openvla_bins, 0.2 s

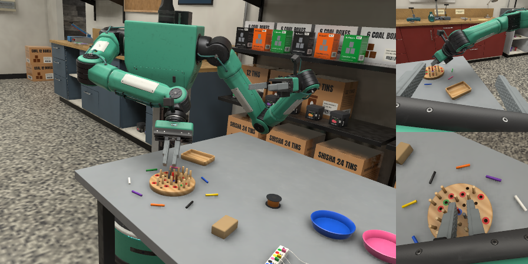R -79 83 921, -9 87 -49, -100 -8 3, 15. L 224 -158 1154, -91 15 -39, -41 -14 90, 110. Camera 435, 7 -95 -31

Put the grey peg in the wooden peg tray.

128 131 130 128 128 128 36 128 128 128 128 128 128 255
